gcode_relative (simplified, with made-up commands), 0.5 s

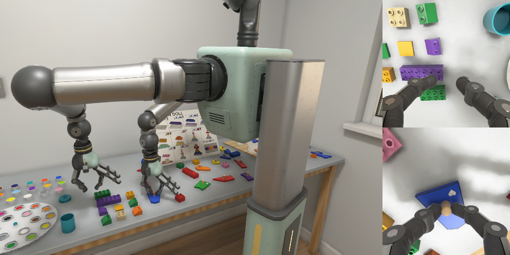R 362 147 30, -5 -4 -100, -80 -60 7, 9, tips 0 -15 145, 23 102 130, 0 13 147, -23 102 129. L 443 380 111, -3 -6 -100, 44 90 -7, 24, tips 0 22 145, 23 -102 129, 0 -20 147, -23 -103 129. Base. Camera -387 691 608, 67 -68 -30, -71 -71 3

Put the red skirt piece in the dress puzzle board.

T1 G91 G1 X0.4 Y-1.2 Z28.4 A0.0 B0.0 C0.0 S0.0
T1 M100 (thumb) 0.0 3.9 -1.7
T1 M100 (index) 0.0 -10.8 8.3
T1 M100 (middle) 0.0 -3.5 -1.1
T1 M100 (ring) 0.0 -10.3 8.1
T2 G91 G1 X2.3 Y-5.0 Z-0.3 A-0.1 B0.0 C-0.7 S23.8
